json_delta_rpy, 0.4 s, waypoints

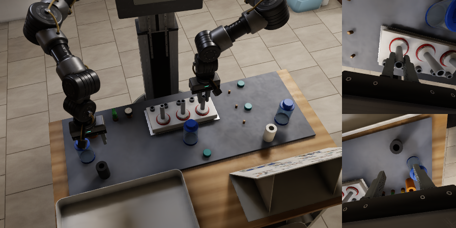R 642 -318 189, 0 0 -100, 10 -99 0, 63. L 469 112 122, 0 0 -100, 10 -99 0, 19. Base. Camera 1305 -131 1200, -59 8 -81, 16 99 -3

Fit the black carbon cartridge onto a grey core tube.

{"right": {"position": {"x": 4.0, "y": 0.4, "z": -6.3}, "rotation": {"roll": 0.0, "pitch": -1.0, "yaw": 0.0}}, "left": {"position": {"x": -0.1, "y": -0.2, "z": 5.7}, "grip": 0.31}}
